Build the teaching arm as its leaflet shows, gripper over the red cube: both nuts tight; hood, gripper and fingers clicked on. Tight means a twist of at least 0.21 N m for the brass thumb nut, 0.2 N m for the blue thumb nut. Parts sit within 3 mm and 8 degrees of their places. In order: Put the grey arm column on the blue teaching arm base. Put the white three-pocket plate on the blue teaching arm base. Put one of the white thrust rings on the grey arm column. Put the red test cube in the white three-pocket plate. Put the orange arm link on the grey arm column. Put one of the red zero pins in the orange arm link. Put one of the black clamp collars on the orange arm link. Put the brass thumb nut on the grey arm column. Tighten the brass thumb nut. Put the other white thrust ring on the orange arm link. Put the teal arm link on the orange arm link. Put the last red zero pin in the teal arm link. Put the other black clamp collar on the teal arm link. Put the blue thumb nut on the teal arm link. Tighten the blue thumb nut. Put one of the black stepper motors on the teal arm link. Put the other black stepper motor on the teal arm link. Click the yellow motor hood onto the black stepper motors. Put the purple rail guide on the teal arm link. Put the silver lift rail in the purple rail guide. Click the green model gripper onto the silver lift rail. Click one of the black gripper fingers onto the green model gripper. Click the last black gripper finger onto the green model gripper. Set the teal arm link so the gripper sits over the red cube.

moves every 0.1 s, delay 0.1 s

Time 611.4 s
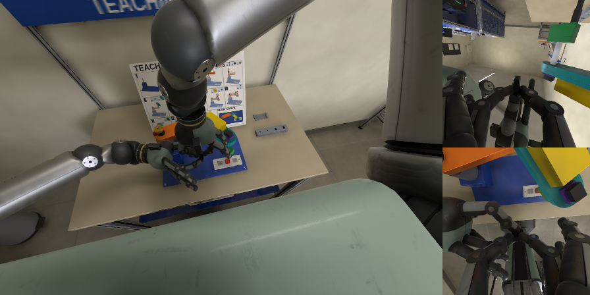C560 R486601303501600499597499522007t500486644i523577645m500511647r477578645e552496320 L484605303600500493507502600004t500512645i523413640m500491646r477416643e365581245

Rt500502499m500496498 Li500507503
Rt500499500m500501500
hold
Rt500499500m500501500
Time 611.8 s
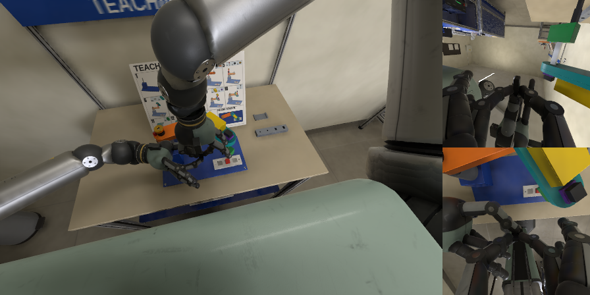C560 R486601303501600499597499522009t500485644i523577645m500512647r477578645e552496320 L483606303600500493507502600004t500512645i523421645m500491646r477416643e365581245

Rt500499500
Rt500497500m500503500
Rt500492500i500508496m500508500r500508496
Rt500491500i500514492r500514492
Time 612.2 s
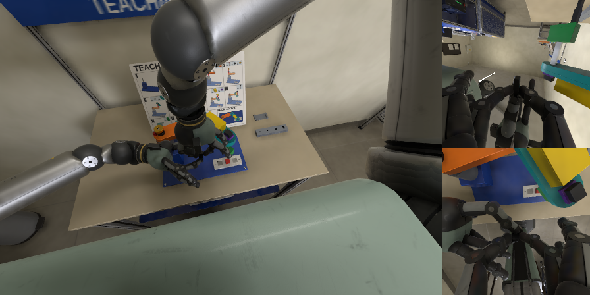C560 R486601303501600499597499522012t500484645i523577645m500513647r477578645e552496320 L483606303600500493507502600004t500512645i523422645m500491646r477416643e365581245

Rt500494500i500514492r500519488
Rt500498500i500513492r500515490
Ri500510493m500501499r500511492
Rt500501500i500509494r500507494
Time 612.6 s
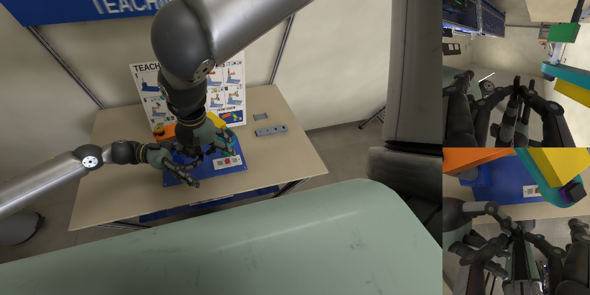C560 R486601303501600499597499522026t500477645i523592637m500520647r477595635e552496320 L483605303600500493507502600004t500512645i523422645m500491646r477416643e365581245

Ri500507494
Ri500505496r500503498
hold
Ri500504497
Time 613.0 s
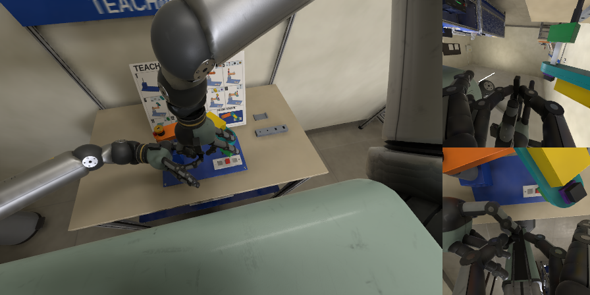C560 R486601303501600499597499523026t500477645i523600631m500521646r477602630e552496320 L483605303600500493507502600004t500512645i523422645m500491646r477416643e365581245

hold
R501499499i500502498
R501495499
R502490499
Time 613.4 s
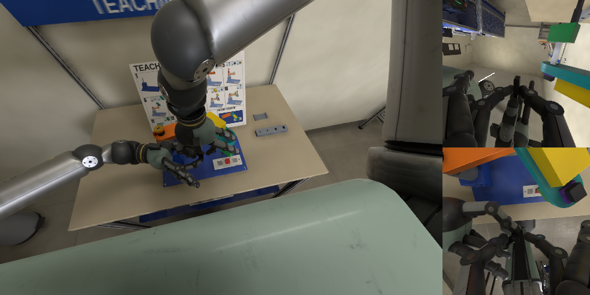C560 R486601303501600499597499523026t500477645i523603629m500521646r477602629e552496320 L483605303600500493507502600004t500512645i523422645m500491646r477416643e365581245

R502483499
R503479501500501500500t500501500m500499500
R509483508500508501500t500504500m500496500 L503501498497499500500
R516489514500516501500 L504504497493497500500
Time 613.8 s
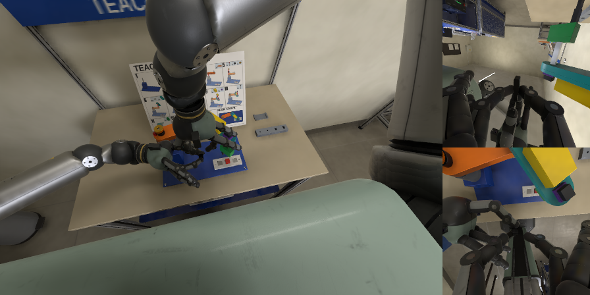C560 R486594303501600499598499522026t500477645i523603629m500521646r477602629e555494317 L483605303600500493507502600004t500512645i523422645m500491646r477416643e365581245

R521496518500523500500t500504500m500496500 L506507497489496501500
R521501519500528500500t500504500m500496500e521505502 L508509497485494501500
R521503520500531500500t500504500m500496500 L509511495480492500500
R520502519501530501500t500504500m500496500 L509512494476490499500e500507488
